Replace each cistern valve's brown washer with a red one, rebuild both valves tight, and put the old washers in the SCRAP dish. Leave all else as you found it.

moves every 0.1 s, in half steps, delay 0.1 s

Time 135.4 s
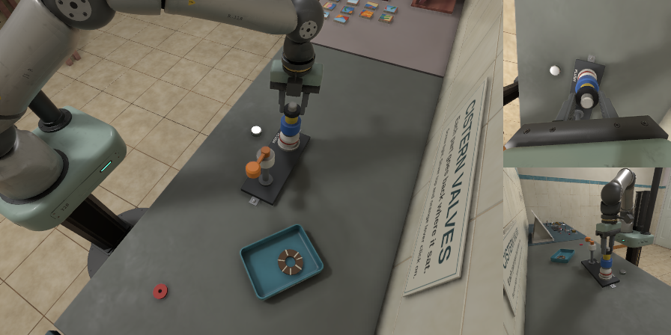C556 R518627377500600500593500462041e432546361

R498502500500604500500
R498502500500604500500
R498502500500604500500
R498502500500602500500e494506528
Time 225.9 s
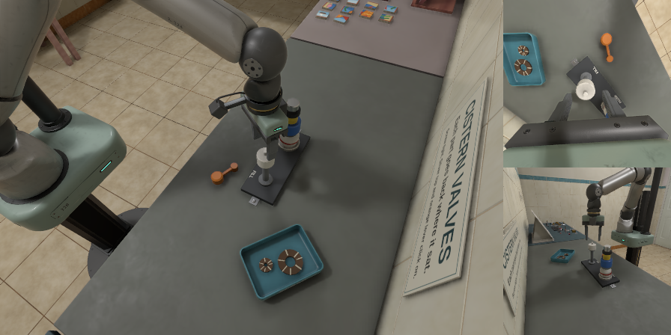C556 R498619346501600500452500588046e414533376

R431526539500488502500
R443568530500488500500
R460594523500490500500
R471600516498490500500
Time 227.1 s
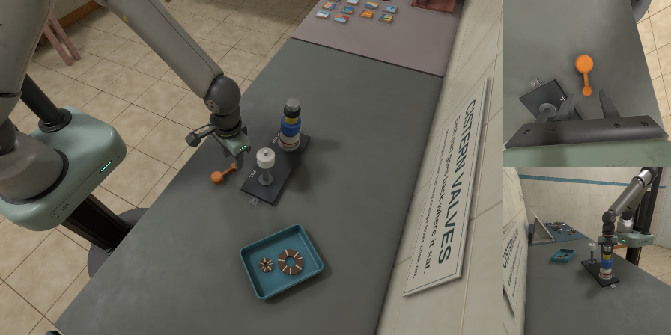C556 R478654357500600500437500578046e414537383

hold
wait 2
R500516500
R500532500
R500538500
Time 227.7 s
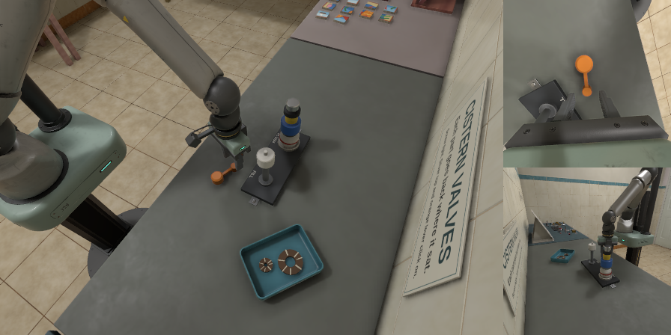C556 R478656357500600500437500578046e416539383

R500532500e516520507
R500520500
R500510500
R500502500
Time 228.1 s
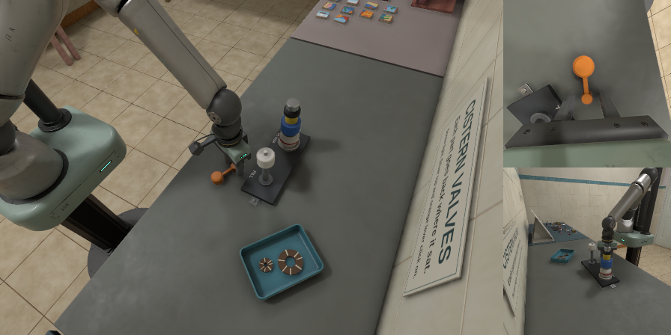C556 R478662357500600500437500578046e418542384

hold
R500500500500500500460
R500500500500500500460
R500500500500500500476
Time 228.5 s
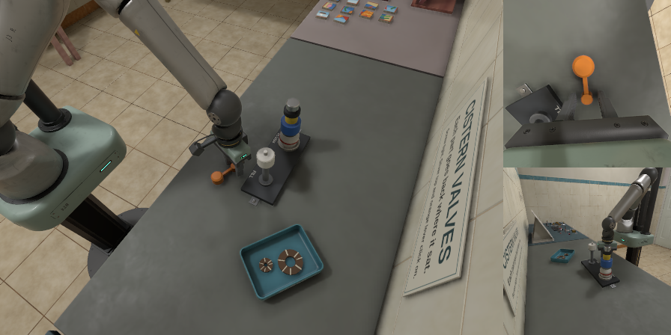C556 R478662357500600500437500578021e418542384

hold
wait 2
R500478500
R502450500500498500500
R507424496500492500500
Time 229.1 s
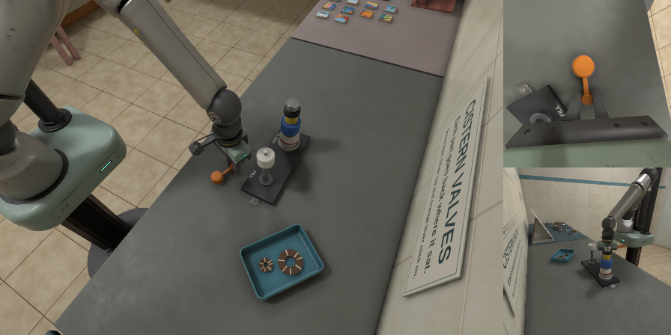C556 R479659357500600500437500577021e416539384

R514408491500486500500
R520398488500482500500
R524396487500478502500
R535400482500476502500
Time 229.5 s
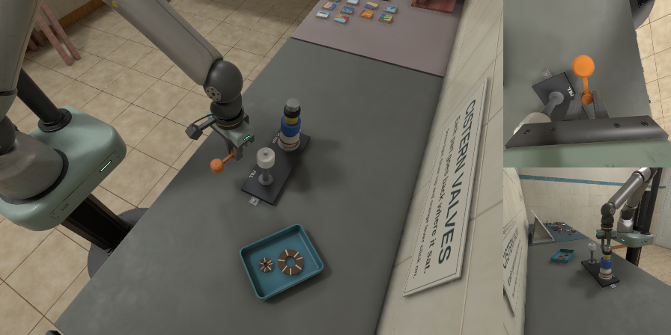C556 R481641355501600500430500571021e410532380

R546410474500474500500e503490475
R562434465500474500500
R571464461500476500500
R560498467500482500500
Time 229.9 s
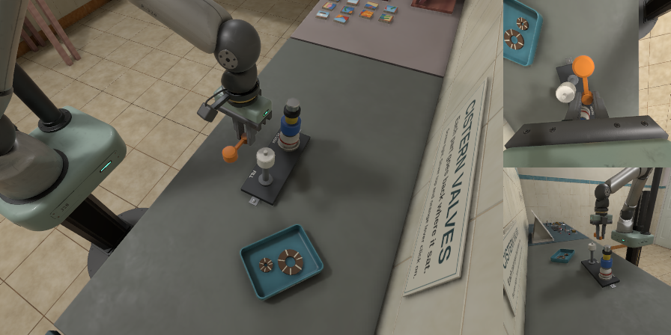C556 R493621349500600500416500555021e414531372

R537518480500490498500
R517518492
R506508499
R500502500500500500500
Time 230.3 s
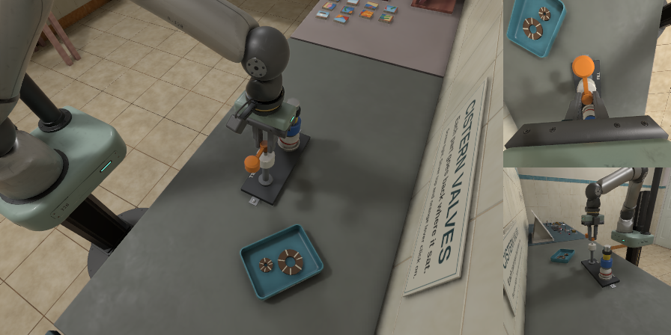C556 R500623345500600500413500549021e419534371

hold
R500500500
hold
R500502500
R500512500
R500522500
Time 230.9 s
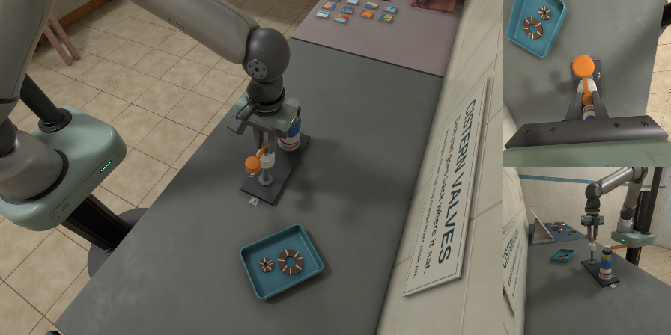C556 R500624345500600500413500549021e419535371

R500526500
R500526500
R500526500
R500528500
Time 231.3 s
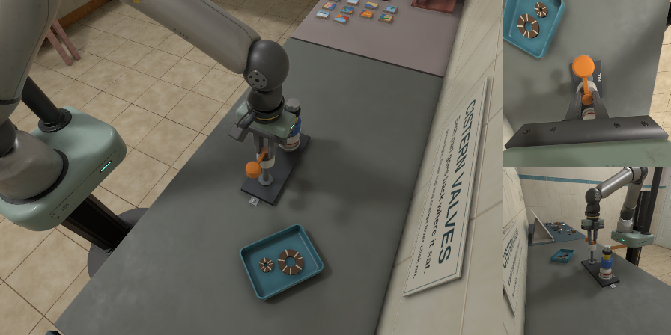C556 R500629345500600500413500549021e421536371

R500530500
hold
hold
hold
R500516500
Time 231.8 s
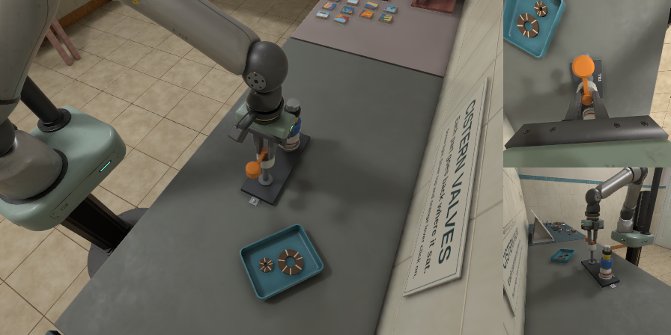C556 R500629345501600500413501549021e421536371

R500506500
R500500500
R500498500
R500496500
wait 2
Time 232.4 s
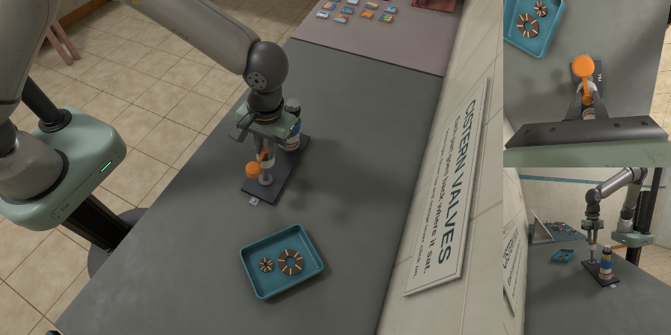C556 R500629345500600500413500549021e420536371

R500496500500500500519
hold
hold
hold
hold
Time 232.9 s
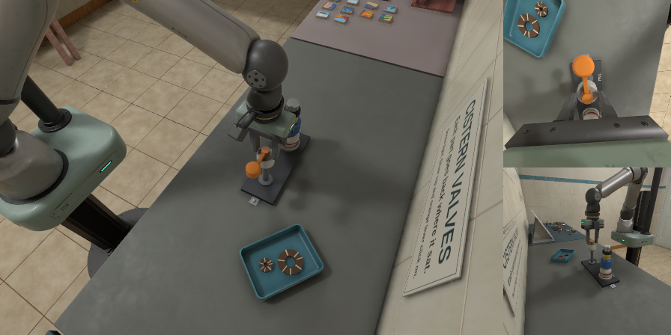C556 R501628345501600500413501549040e420536371

hold
R500478500
R496456503500500502540
R476440513500500500540
R452434526500500500540
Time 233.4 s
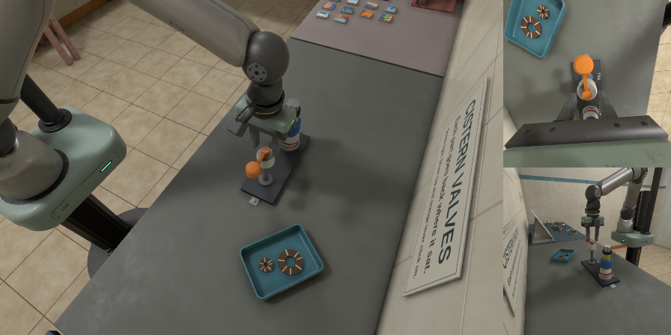C556 R500622345500600500413500549060e416532370

R431438539500500500514e424446516
R421450543
R418458546
R421460543
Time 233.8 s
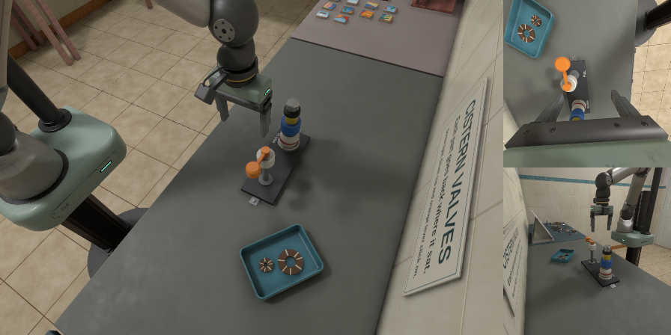C556 R487611353501600500413500549090e403523372

R438468534
R456478524
R478490513
hold
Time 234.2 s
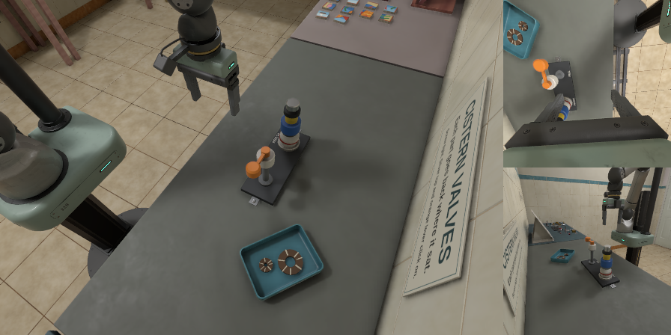C556 R472603360501600500413501549090e387514370

hold
R500500500
hold
hold
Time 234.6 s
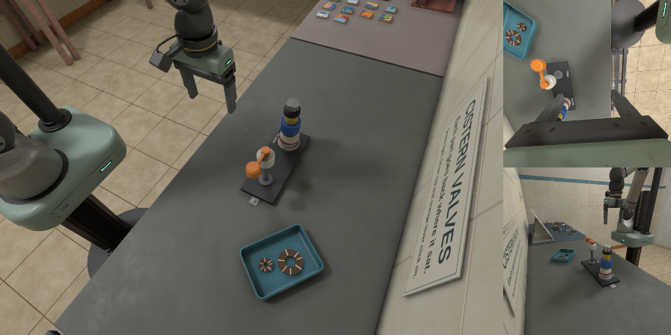C556 R472603361500600500413500549090e387514370

hold
hold
hold
hold
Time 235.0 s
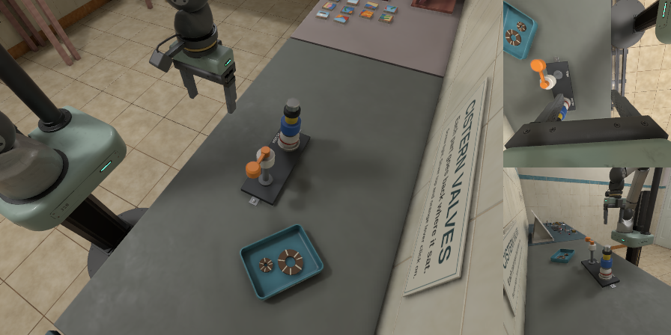C556 R472603361500600500413500549090e387514370

hold
hold
hold
hold
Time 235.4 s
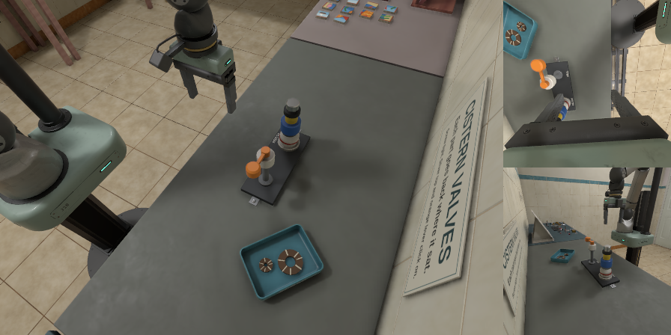C556 R472603361500600500413500549090e387514370

done
